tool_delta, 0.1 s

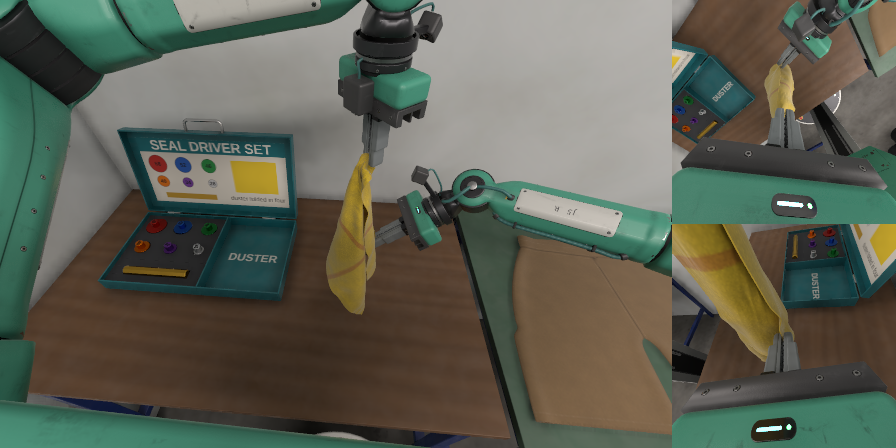R 85 474 391, -81 58 -7, -9 0 100, 2. L 53 240 356, 0 100 0, 58 -1 -81, 2. Base. Head 5 47. Camera 681, 0 74 68, 100 0 0

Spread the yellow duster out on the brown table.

R500500500500500500499 L500500500500500500498 B500500500 E501500
